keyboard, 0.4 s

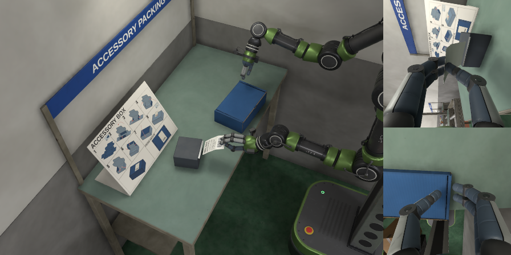R 200 1296 1439, -12 99 6, 44 0 90, 21, tips 0 -20 145, 12 19 147, -12 19 147. L 72 1293 1011, -98 7 20, 7 100 -1, 0, tips 0 4 143, 12 -7 147, -12 -7 147. Base. Camera 2259, -4 76 65, 100 5 0

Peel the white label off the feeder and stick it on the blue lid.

-
